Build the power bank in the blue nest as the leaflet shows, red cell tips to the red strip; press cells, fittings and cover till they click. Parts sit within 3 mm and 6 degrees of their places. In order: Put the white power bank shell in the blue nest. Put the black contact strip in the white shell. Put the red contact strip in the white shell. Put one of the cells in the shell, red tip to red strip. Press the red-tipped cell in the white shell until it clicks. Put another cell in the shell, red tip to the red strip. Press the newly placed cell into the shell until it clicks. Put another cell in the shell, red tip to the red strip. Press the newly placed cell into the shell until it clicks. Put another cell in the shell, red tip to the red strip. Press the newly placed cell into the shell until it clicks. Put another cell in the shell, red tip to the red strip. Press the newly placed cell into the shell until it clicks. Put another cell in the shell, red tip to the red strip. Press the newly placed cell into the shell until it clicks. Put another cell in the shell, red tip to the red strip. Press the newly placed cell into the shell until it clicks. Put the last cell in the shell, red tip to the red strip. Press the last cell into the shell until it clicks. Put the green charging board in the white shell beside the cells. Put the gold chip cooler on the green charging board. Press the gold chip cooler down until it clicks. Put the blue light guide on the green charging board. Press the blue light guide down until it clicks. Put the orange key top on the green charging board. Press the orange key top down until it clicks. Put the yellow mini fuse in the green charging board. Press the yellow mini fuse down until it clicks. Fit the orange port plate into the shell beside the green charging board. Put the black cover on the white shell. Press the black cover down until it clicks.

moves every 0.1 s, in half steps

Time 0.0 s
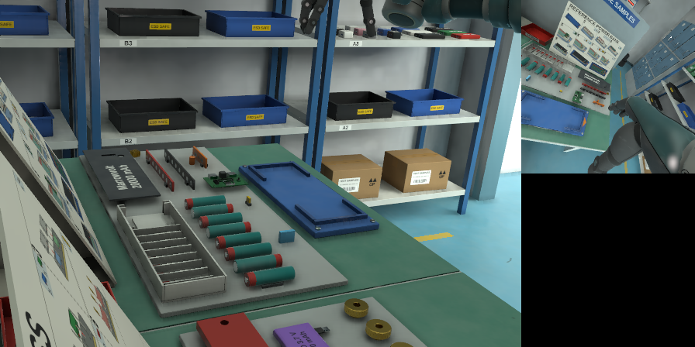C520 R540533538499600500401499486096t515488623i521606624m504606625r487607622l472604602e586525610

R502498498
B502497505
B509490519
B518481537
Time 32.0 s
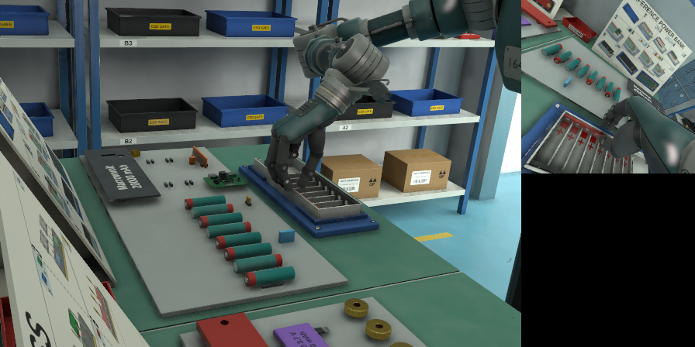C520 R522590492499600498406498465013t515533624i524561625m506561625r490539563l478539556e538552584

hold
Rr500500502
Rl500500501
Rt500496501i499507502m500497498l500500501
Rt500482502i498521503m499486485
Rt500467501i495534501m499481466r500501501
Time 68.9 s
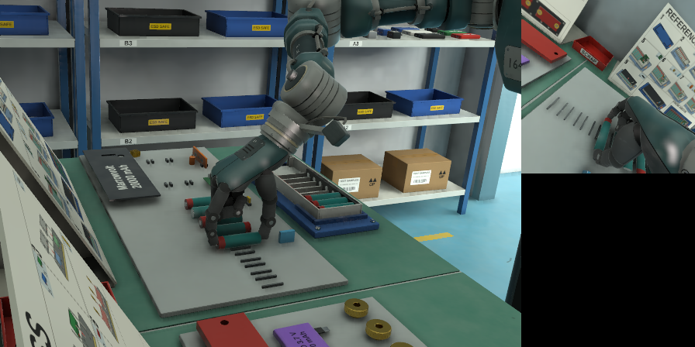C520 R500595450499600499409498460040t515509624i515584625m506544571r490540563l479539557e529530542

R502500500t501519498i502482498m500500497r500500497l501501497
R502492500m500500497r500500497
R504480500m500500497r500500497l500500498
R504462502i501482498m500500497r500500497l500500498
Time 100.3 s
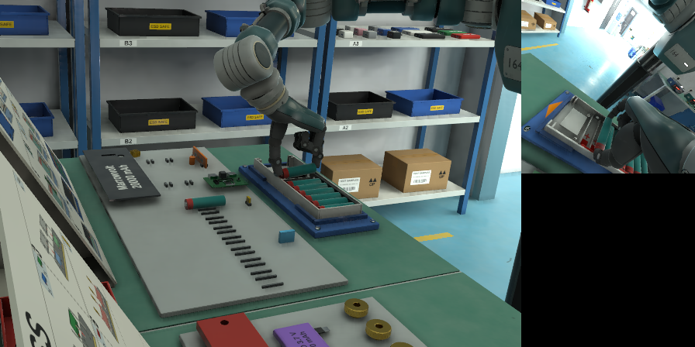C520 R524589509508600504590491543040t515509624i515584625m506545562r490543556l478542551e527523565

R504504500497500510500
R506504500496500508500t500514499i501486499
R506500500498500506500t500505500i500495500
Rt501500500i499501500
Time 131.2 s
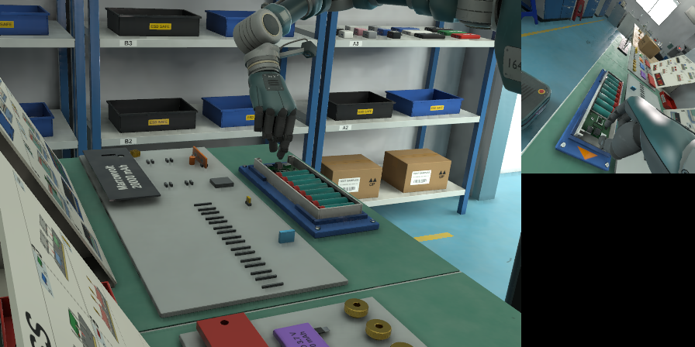C520 R515586526499600499532499405009t515531624i516566625m507544565r490542558l478541552e546520614

R439482512500568500500m499498508r500498506l501498505
R427494514500582500500i500499500m500498505r500499503l500499503e515488517
R425496513500586502500m500500506l501498503e507488510
R423498513500586502500r500500502l501499503e504488504
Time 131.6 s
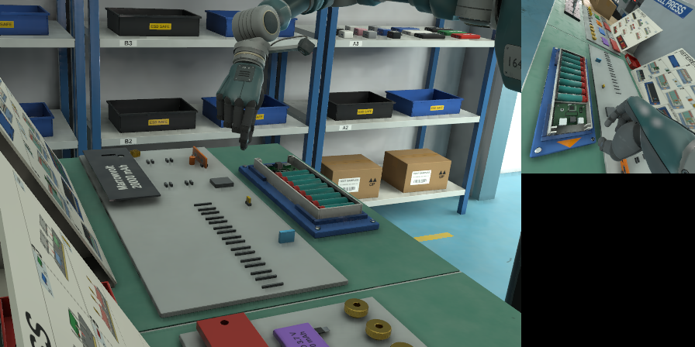C520 R499585529500600499474499403010t515529624i516565625m507543572r490541562l479539556e549517617

R425498513498586502500m499501503e498488496
R425496513498584502500r500500502l500500502e487492487
R424498511500584502500r500500502e481496479
R424500511500586500500i499500500l500500501e472498468
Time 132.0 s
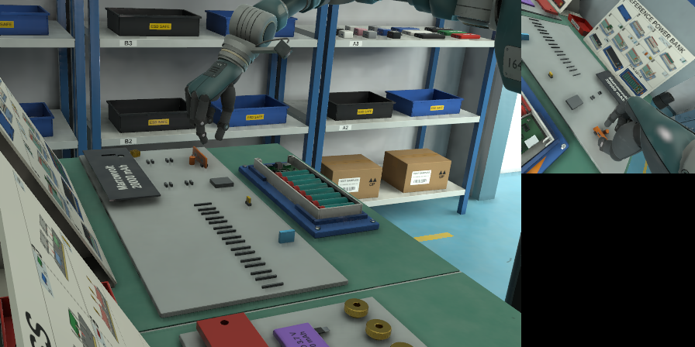C520 R485585532500600499429499430010t515529624i516565625m506543574r490541564l479539559e547516615

R422498511500586502500e465500458
R423498513500586502500r500499501e463498450
R423498513502586502500
R423496513502586502500
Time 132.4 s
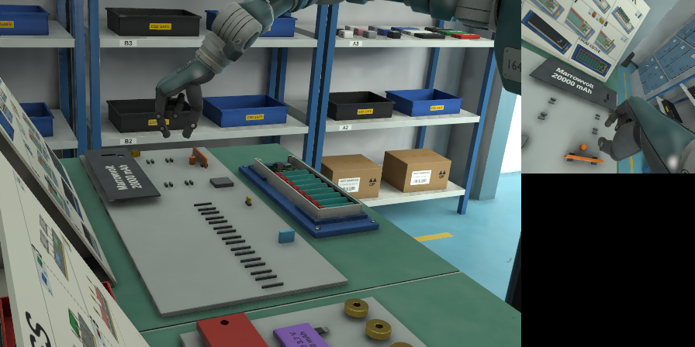C520 R466585535499600498400499491010t515529624i515565625m506543574r490540566l479539559e539515605

R424498511502586502500
R427500512500584502500
R431504512500580500500e460510400
R448516509502560500500
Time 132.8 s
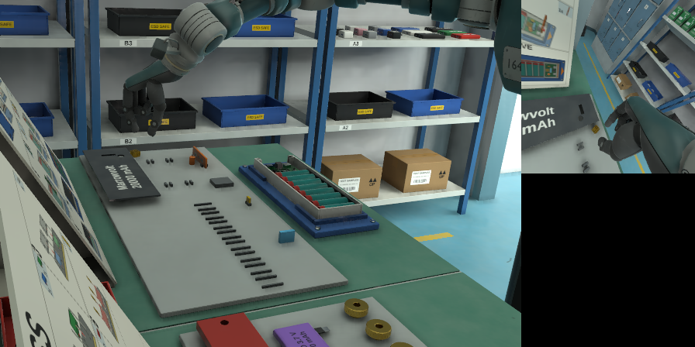C520 R450585537499600498412500547010t515529624i515565625m506543574r490540566l479539559e531517587

R472528504502538502500
R490528501502518502500
R498516500
R502506500
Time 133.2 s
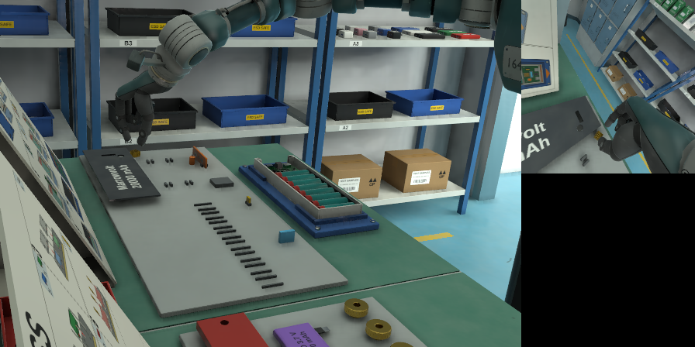C520 R448590538499600499418499557010t515529624i515565625m506543574r490540566l479539559e529520579

R504502500500500500500
hold
hold
R504500498500510500500
R504502498500518500500
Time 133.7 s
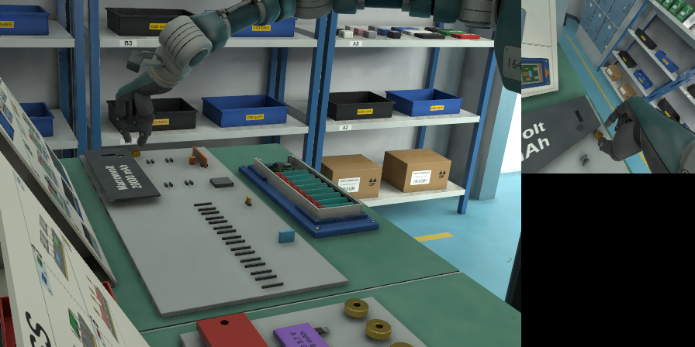C520 R448591538499600499419500559010t515529624i515565625m506543574r490540566l479539559e528520578

R504504498500522500500
R504506500500522500500
R504512500500514502500
R504520498500506502500t500501500i500497500
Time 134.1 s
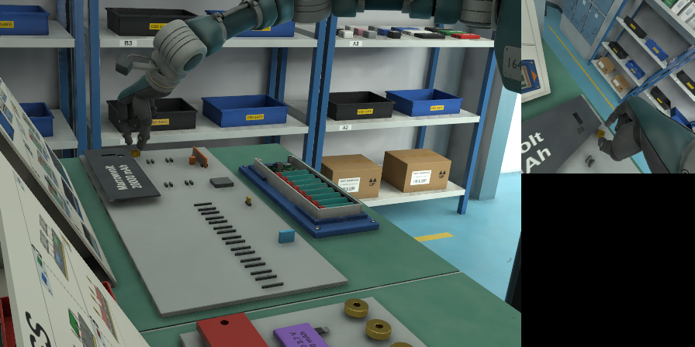C520 R448592537498600499428500570010t515529624i515565625m506543574r490540566l479539559e528522574

R504522500t500504500i501495500
R502516500
Ri501495500
Rt500503500i500495500
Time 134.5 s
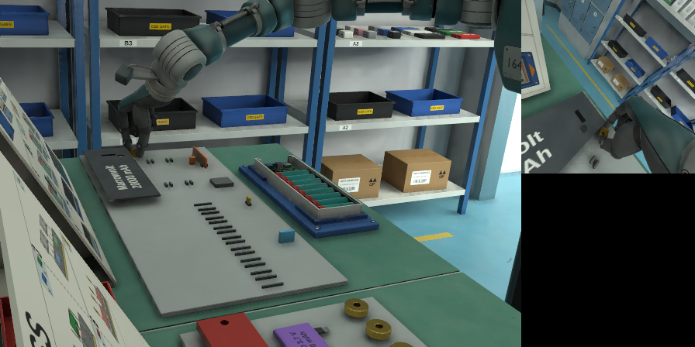C520 R448596538498600499429500570005t515532624i516561626m506543574r490540566l479539559e528524573

R504498498
Rt500501500i500498499
R504498500t500505499i501494498m500500499r500500499l500501499
R504490500t501509497i502490496m501500497r500500497l501500497
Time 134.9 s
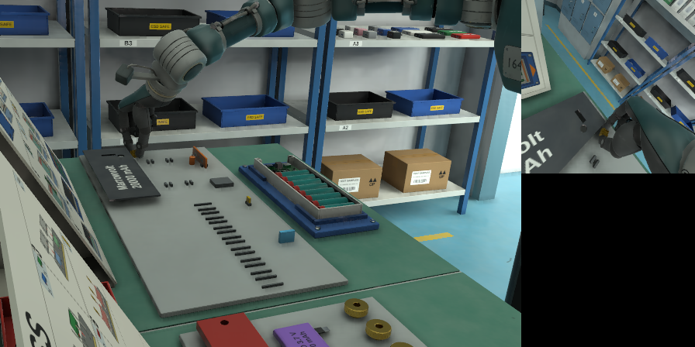C520 R448596538498600499429499570004t515532624i516559626m506543574r490540566l479539559e528524573

R504478500i501491497l501500497
R502460498t501510497i501490497m500500497r500500497l501501497e498480500
R508450498500496500500i501491497m500500497r500500497l501500497e498472508
R539450490502482500500m500500497r500500497l500500498
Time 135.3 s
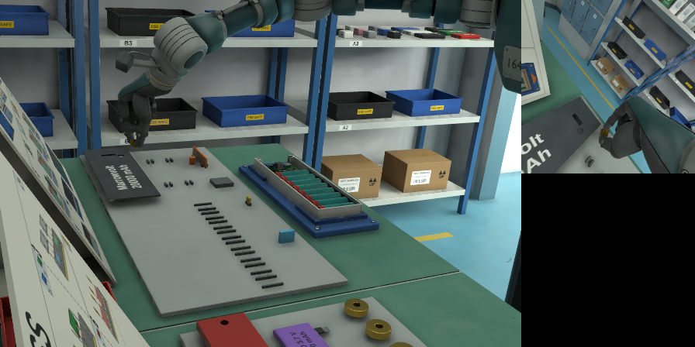C520 R448589537498600499428499570002t515533624i516557625m506543570r490540562l479540555e528520575

R577458481502466498500m500500497r500500497l500500498
R601474476500454500500
R611488473500448500500m500500497r500501497l500501498
R614500469500444498500e530492572
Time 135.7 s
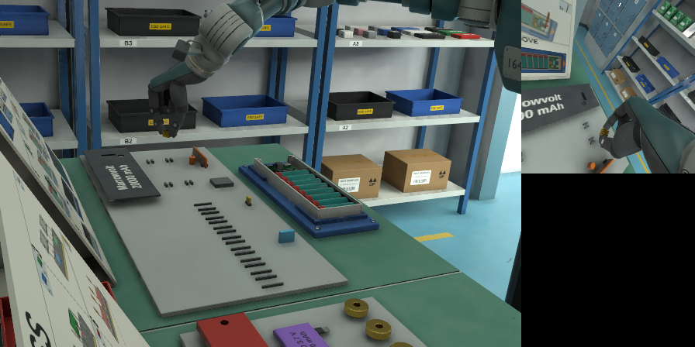C520 R467584533498600499411498546002t515533624i516557625m507544567r490540559l479540553e532516591

R614500467500444498500m500500497e530492562
R614502469500444498500r499501499l500501499e529496556
R614502469500446498500e529502552
R614500469500446498500m500501498r500501499l500501499e527502544
